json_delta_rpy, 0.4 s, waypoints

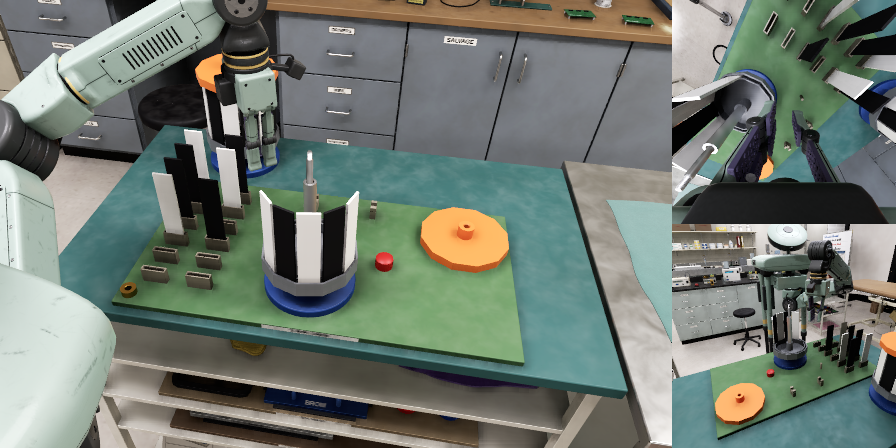R 691 -68 234, 3 -3 -100, 74 67 0, 21. Base. Camera 43 -368 693, 73 19 -65, 27 -96 3

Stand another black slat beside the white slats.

{"arm": {"position": {"x": -15.6, "y": 80.1, "z": -31.1}, "rotation": {"roll": 1.6, "pitch": 1.4, "yaw": -31.5}}}
